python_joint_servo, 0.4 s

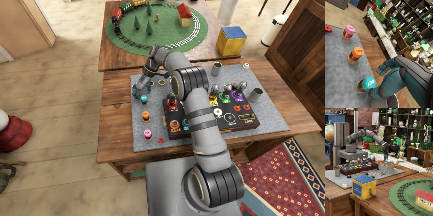R joints -6 58 5 60 31 79 -121, 520 167 97, 0 0 -100, -49 87 0, 46, tips 13 10 104, 18 69 106, 3 68 105. Torso joints 520. Base. Head -9 56. Camera 10 148 725, 55 -8 -83, -15 -99 0
arm.servo_j([-0.105, 1.006, 0.088, 1.046, 0.538, 1.377, -2.110])
arm.gripper.move(0.046)
arm.move_thumb(0.013, 0.010, 0.104)
arm.move_index(0.018, 0.069, 0.106)
arm.move_middle(0.003, 0.068, 0.105)
torso.move(0.520)
base.move(0.000, 0.000, 0.000)
head.move(-0.150, 0.980)

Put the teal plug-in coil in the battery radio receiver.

arm.servo_j([-0.104, 1.066, 0.092, 1.043, 0.532, 1.324, -2.148])
arm.move_middle(0.003, 0.069, 0.105)
